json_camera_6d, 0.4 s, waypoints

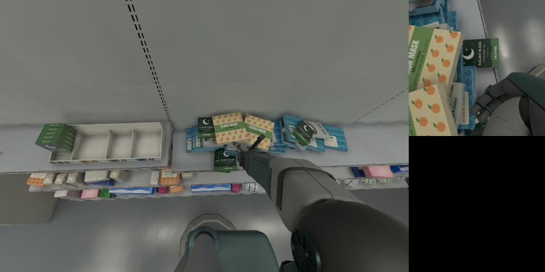R 154 52 732, -35 -44 82, 53 63 57, 38, tips 15 20 125, 21 73 125, 4 74 125. Base. Head 90 62. Camera 890, 0 -47 -88
{"arm": {"position": [0.154, 0.052, 0.732], "rotation": [0.770, -0.638, -0.015, 0.532, 0.629, 0.566], "gripper": 0.038, "thumb": [0.015, 0.020, 0.125], "index": [0.021, 0.073, 0.125], "middle": [0.004, 0.074, 0.125]}, "base": [0.000, 0.000, 0.000], "head": [1.569, 1.081]}

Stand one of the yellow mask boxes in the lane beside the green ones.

{"arm": {"position": [0.143, 0.038, 0.787], "rotation": [0.976, -0.217, -0.006, 0.182, 0.799, 0.573], "gripper": 0.038, "thumb": [0.015, 0.020, 0.125], "index": [0.021, 0.073, 0.125], "middle": [0.004, 0.074, 0.125]}, "base": [0.000, 0.000, 0.000], "head": [1.567, 1.081]}
